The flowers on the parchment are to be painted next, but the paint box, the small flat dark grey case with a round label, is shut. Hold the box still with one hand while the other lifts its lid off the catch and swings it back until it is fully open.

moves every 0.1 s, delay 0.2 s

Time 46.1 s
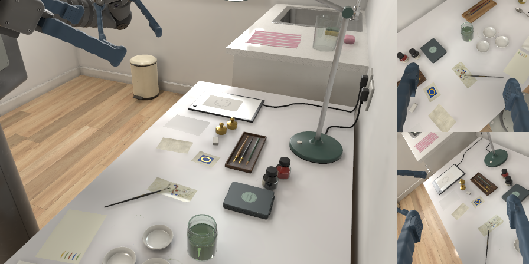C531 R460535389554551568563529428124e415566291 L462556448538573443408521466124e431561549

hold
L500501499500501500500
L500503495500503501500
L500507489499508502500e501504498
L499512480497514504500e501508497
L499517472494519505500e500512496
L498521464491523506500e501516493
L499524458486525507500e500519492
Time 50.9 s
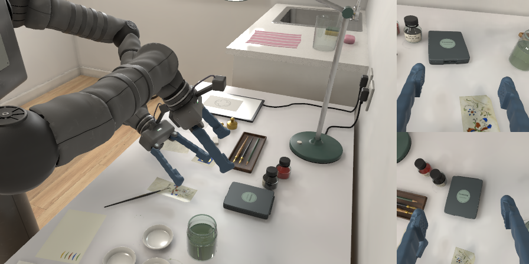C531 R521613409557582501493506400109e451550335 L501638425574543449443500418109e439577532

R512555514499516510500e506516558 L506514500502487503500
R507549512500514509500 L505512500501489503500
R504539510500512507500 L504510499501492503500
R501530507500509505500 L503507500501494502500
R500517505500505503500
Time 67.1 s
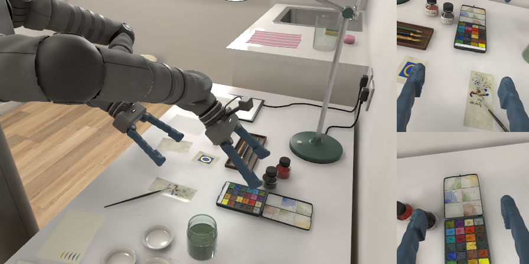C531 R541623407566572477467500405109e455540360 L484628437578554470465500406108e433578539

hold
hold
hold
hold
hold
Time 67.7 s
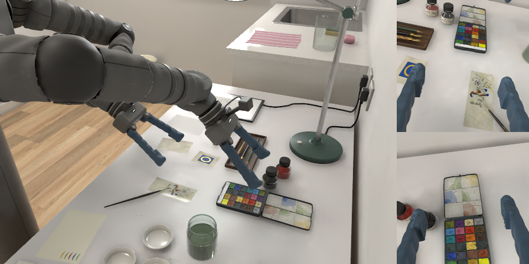C531 R541623407566572477467500405109e455540360 L484628437578554470465500406108e433578539

done
